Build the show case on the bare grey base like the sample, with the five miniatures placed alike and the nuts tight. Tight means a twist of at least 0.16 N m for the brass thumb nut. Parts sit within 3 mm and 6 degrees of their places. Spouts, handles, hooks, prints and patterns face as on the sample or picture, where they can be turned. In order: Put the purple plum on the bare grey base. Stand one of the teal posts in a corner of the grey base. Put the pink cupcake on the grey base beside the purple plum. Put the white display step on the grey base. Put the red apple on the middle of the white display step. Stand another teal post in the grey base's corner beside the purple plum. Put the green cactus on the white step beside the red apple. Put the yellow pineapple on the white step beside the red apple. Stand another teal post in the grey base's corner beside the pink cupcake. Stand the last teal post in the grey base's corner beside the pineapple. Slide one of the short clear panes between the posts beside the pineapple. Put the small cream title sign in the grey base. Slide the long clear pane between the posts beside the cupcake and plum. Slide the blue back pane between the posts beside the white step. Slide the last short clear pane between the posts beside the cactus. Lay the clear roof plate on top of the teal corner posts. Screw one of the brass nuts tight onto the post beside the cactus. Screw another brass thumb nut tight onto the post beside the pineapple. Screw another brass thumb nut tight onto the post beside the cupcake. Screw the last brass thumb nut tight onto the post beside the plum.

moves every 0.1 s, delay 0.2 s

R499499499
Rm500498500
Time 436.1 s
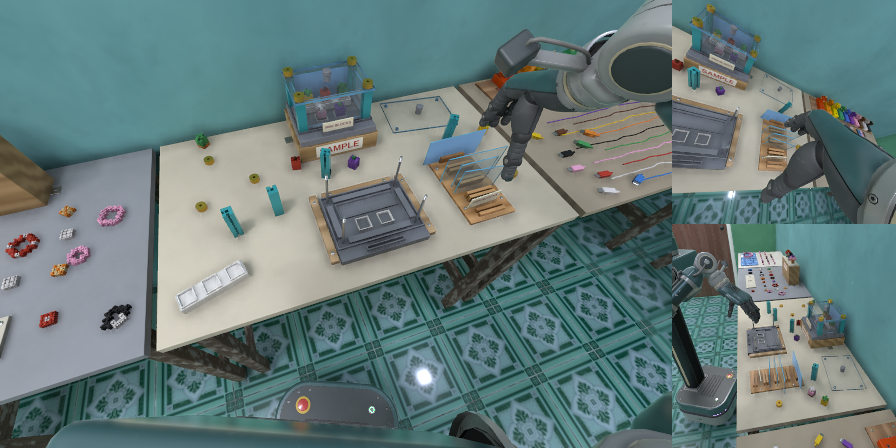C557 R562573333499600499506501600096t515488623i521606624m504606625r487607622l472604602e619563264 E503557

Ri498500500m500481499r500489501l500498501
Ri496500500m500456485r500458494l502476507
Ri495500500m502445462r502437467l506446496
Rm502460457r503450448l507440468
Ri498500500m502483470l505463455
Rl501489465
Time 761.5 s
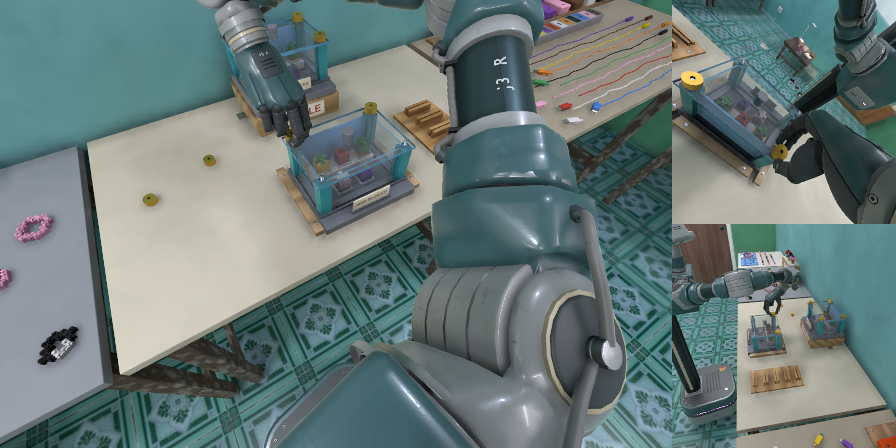C557 R481583352500600500552500415018t513530624i524564625m506563625r490540564l479539558e537523339 E459557

R500499498500556501500t503507498m500498499l500500498
R500500498500556501500t502505499i500498500m500499500r500500497l500500498e550523490
R500499498500556501500t502504499i499499500r499501498l500501499
R499499498500556501500i499498499l500501500
R499500498500555501500t502502500i499500500m501500500r500501501
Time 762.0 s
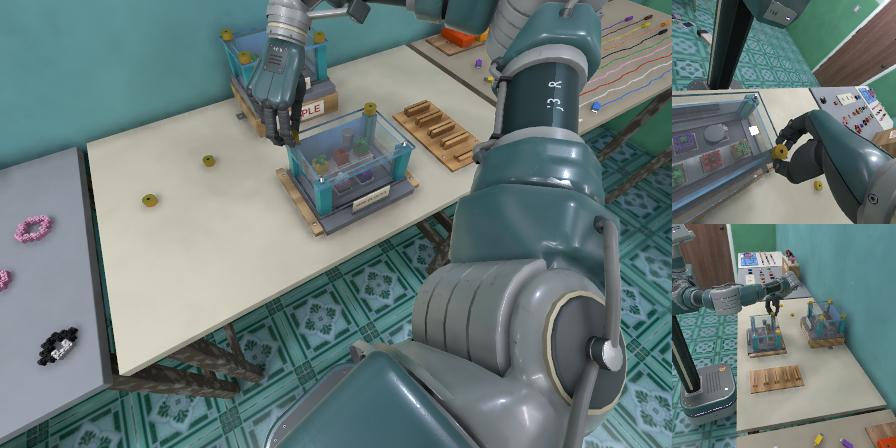C557 R481583352501600500454501411018t513530624i524564625m506563625r491540560l479540554e559532337 E459557

R499500498500554501500t502503500i500499500r500500502l500499502e536512480
R499500498500550501500t502506499i500498500m500499499
R499500498500546501500
R499500498500545500500t503505499i500499499
R499500499500545500500t503504499
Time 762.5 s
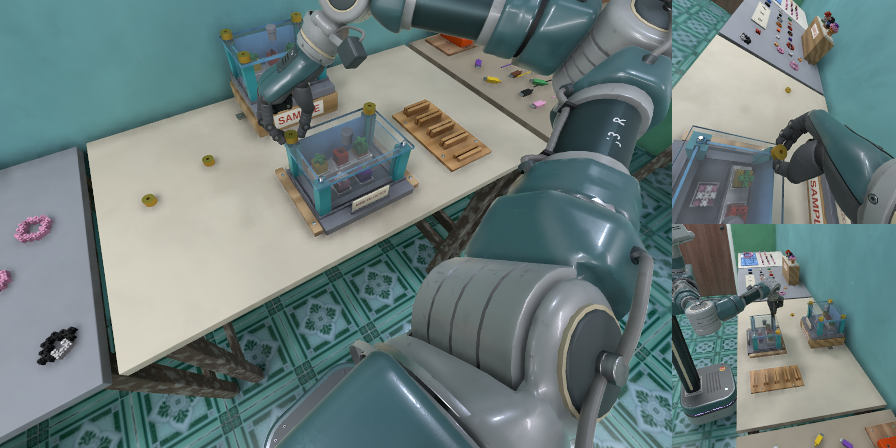C557 R480583352500600500400500490020t513529625i524564625m507563625r490541561l478540555e580539327 E459557

R499500499501545500500t503503499m500501500r500500501
R499500499501546500500t504505499m500499500l501500501
R499499499501548500500t504509498i499497499m500498499r500500499l501500500e483492512
R499499499500551500500t505513497i499495499m500496499r500501497l500501498
R499499500500553500500t504514497m500496499
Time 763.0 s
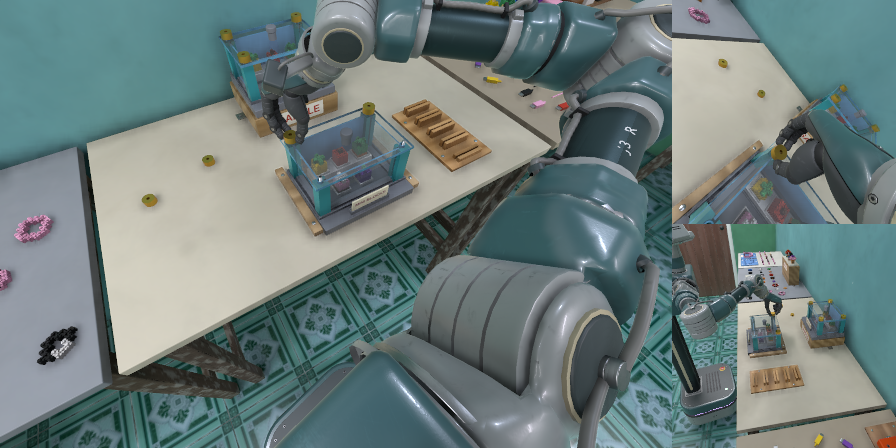C557 R480583352500600499426500567020t513529624i524564625m506563625r490541562l479540556e581539326 E459557

R499499500500555499500t504513497r500501497l500501498
R499499500500556499500t504511497r500501497l500501498e446472517
R499499499500556499500t504509498i499497499m500498499l500501498
R499499499500556498500t504507499i499498500m500499500e448475508
R500499499500549498500t504505499i500499500r500500501l501500500e456474501
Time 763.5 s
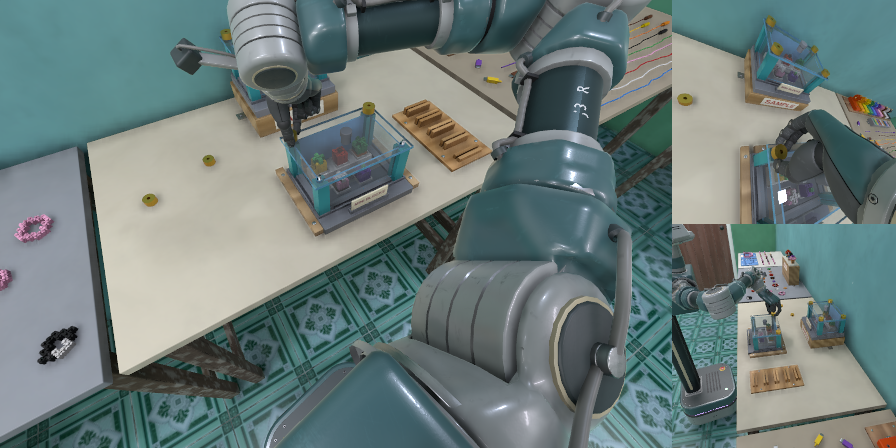C557 R481583352499600499515501599018t513530624i524563625m506562625r490542558l478541553e560529336 E459557

R500499499501538498500t503503499i501500500m500501500r500499502l501499502e469478498
R500499500500523499500t503502500r500499504l501498504
R500499500500510499500r500499505l500498504
Rt503504499i499499500m500499500l500499503
Rt502507499i499499500r500500501l500500501
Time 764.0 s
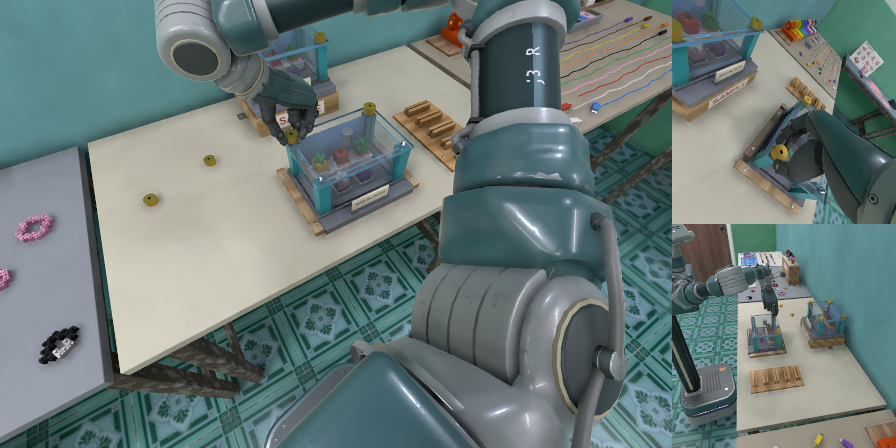C557 R481583352500600500580500560020t513529624i524564625m506563625r490541559l479540554e541518337 E459557

Rt502506499r500500499l500501499
R500499499500499500500t502505499r500500499l500500499
R500498499500498500500t502501499i500502500m500503500r500500502l501500501
R500498500500494499500t502497499i500505500m500505500r500499503l501499503
R500497500500490499500t502496500i500505500m500506500r500499503
R500498499500478500500t502497500r500500502l500500502e516500497
